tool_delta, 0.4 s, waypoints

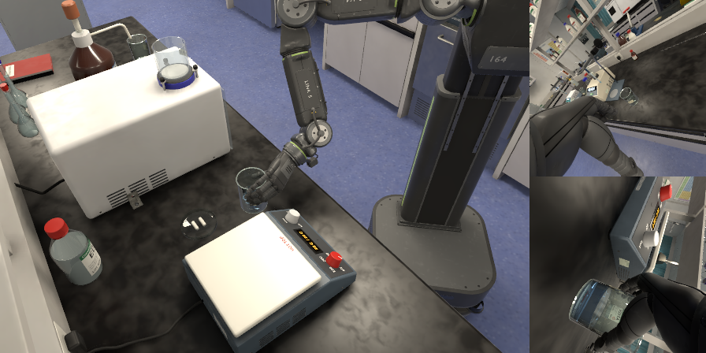R -65 732 667, -88 47 5, -6 0 -100, 72, tips 13 -3 105, 18 81 106, 3 82 105, -10 82 102, -24 83 88. L 474 496 363, 0 100 0, 18 0 98, 81, tips 13 10 103, 18 -89 104, 3 -90 105, -11 -90 102, -24 -88 86. Camera 789, -4 72 69, 100 5 0

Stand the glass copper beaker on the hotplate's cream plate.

R500500500500500500479t501524501i500491502m500495500r500495500l501497502 L500500500
